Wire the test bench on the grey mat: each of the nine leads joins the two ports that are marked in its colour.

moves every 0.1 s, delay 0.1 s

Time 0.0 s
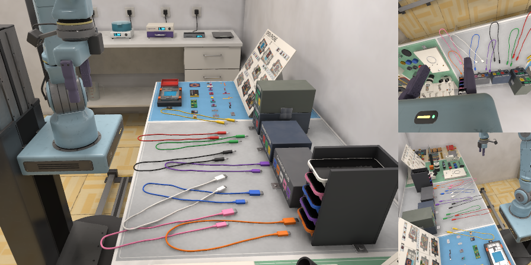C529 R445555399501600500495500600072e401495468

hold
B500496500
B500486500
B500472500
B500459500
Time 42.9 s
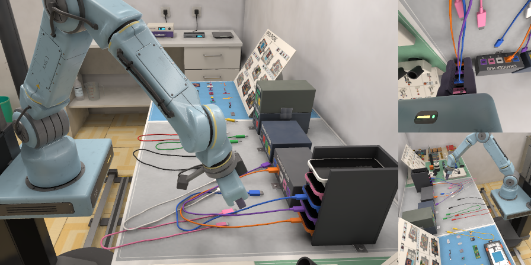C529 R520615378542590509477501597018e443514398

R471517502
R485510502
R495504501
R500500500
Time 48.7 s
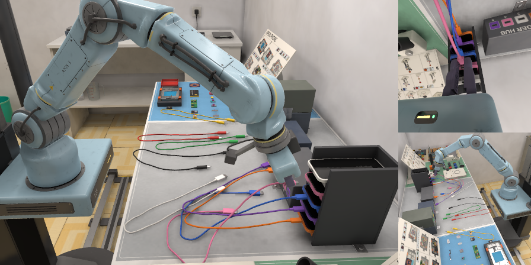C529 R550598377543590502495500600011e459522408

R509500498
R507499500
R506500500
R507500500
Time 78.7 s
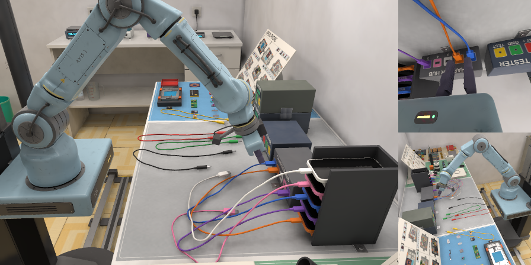C529 R543617425543590501496500600020e459518431

R467504460
R468506461
R469506460
R470506461
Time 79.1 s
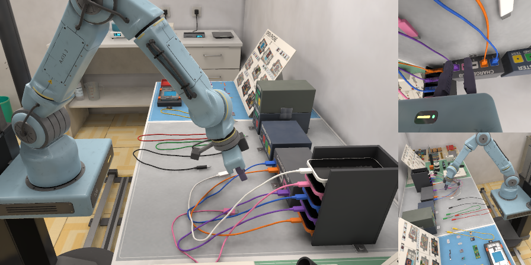C529 R527618406543590501496500600022e449513413

R472505464501500501500
R478504471
R487503483
hold
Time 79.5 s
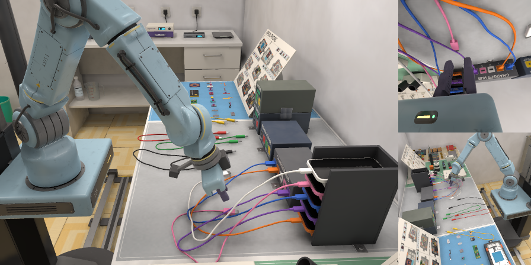C529 R517620392542591502496500600022e443512403

hold
hold
hold
R499503502500504500500
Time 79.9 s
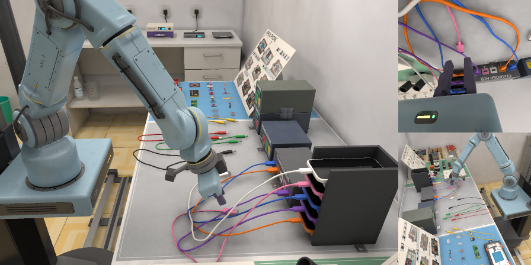C529 R516620391542591502496500600022e442512402

R498506503500508500500
R498507504500511500500
R497507504500510500500
R495510504500506500500
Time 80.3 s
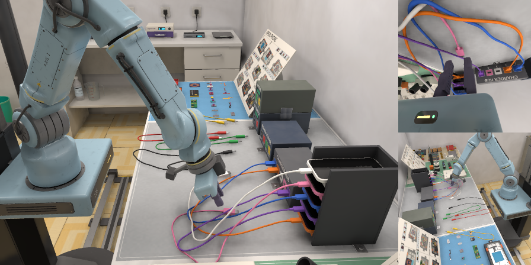C529 R515623392542591497508500600022e445512405

R494514502
R495516500
R498514499
R503511499
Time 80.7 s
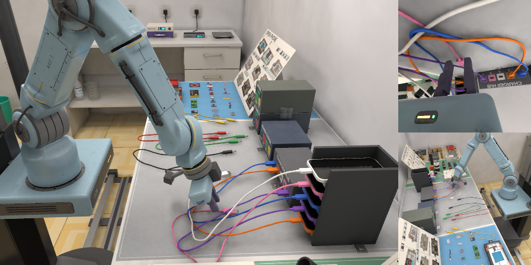C529 R513629393542591496511500599022e447514405

R507507498
R510504498
R512501498
R513500498
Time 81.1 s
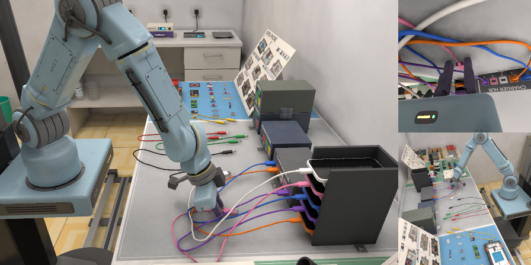C529 R516631392542591496511499599022e450517403

R512501498
R507501499
hold
hold
